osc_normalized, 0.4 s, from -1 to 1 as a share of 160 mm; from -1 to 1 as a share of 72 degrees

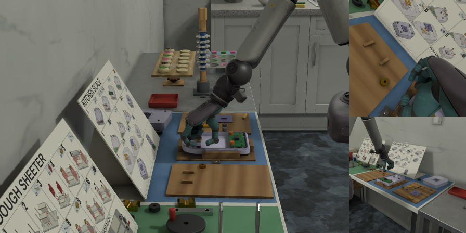R 486 274 54, 1 0 -100, 84 53 1, 17, tips 17 25 107, 17 69 108, 7 44 74, -10 40 66, -21 39 60. Base. Camera 60 1636 641, 33 -89 -33, -94 -34 -2

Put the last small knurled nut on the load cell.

[-0.044, 0.120, -0.182, 0.000, 0.007, 0.054, 0.64, 0.000, 0.000, 0.000, 0.000, 0.000, 0.000, 0.000, 0.000, 0.000, 0.000, 0.000, 0.000, 0.000, 0.000, 0.000, 0.000, 0.000, 0.000]
